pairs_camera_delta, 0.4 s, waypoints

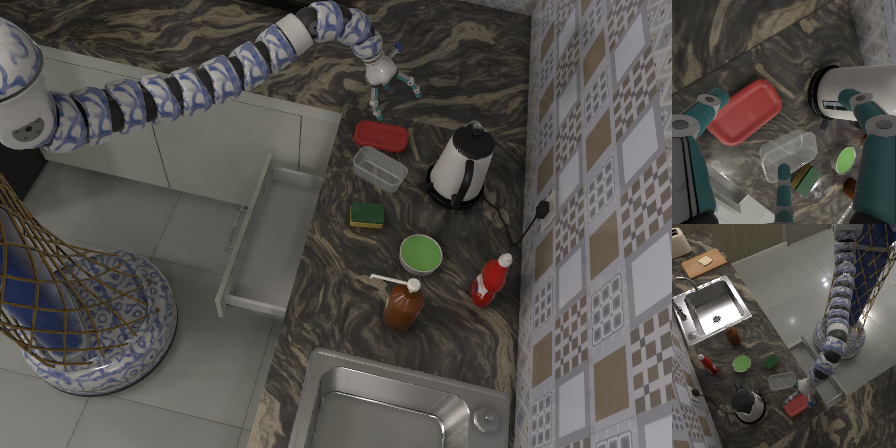R 172 -368 1633, 44 56 70, 26 67 -70, 128, tips 0 -73 146, 62 36 147, -62 36 147. Camera 2254, 9 -52 -85

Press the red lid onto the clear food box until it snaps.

position x=-9 y=+52 z=+86 thumb thumb_x=+0 thumb_y=+0 thumb_z=+0 index index_x=+0 index_y=+0 index_z=+0 middle middle_x=+0 middle_y=+0 middle_z=+0
